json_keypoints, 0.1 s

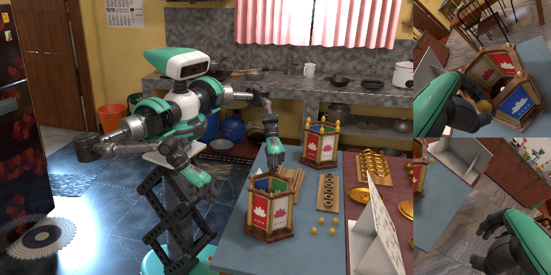R 397 -400 331, 0 0 -100, 96 26 0, 34, tips 15 22 124, 24 71 125, 6 71 125, -10 40 66, -21 39 60. L 446 76 244, 1 -4 -100, -64 77 -4, 21, tips 15 -31 125, 21 -68 127, 4 -68 127, -10 -40 66, -21 -39 59. Base. Camera 1003 -1281 1031, -50 76 -40, 84 54 -2
{"right": {"points": [397.2, -400.1, 450.9, 370.7, -407.6, 331.0, 422.8, -393.4, 330.8], "thumb": [15.4, 22.2, 124.1], "index": [23.6, 70.9, 125.3], "middle": [6.2, 71.5, 125.4], "ring": [-9.9, 40.1, 66.2], "little": [-21.2, 39.1, 59.8]}, "left": {"points": [444.4, 80.5, 363.9, 432.4, 91.5, 243.2, 458.7, 59.6, 244.7], "thumb": [15.2, -31.4, 125.0], "index": [20.6, -67.6, 126.7], "middle": [4.0, -68.0, 127.4], "ring": [-9.7, -40.3, 65.7], "little": [-20.7, -38.9, 59.4]}, "base": [0.0, 0.0, 0.000]}

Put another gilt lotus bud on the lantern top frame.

{"right": {"points": [397.1, -400.0, 451.0, 370.3, -407.6, 331.1, 423.0, -393.2, 330.9], "thumb": [15.4, 22.1, 124.1], "index": [23.6, 70.8, 125.3], "ring": [-9.9, 40.0, 66.4], "little": [-20.5, 39.0, 59.2]}, "left": {"points": [444.4, 80.4, 364.2, 428.2, 96.4, 243.2, 462.9, 54.4, 245.3], "thumb": [15.3, -22.8, 124.8], "index": [22.1, -72.1, 125.7], "middle": [5.0, -73.0, 125.9], "ring": [-9.7, -40.1, 65.2], "little": [-21.1, -38.8, 59.6]}, "base": [0.1, 0.2, -0.001]}
